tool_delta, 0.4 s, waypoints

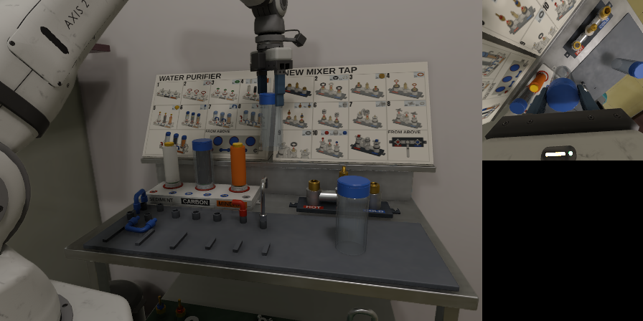R 72 58 804, 0 100 -1, 52 -1 -85, 57. Camera 343, -1 25 97, 100 4 0

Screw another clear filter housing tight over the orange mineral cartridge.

R461403469501500457490
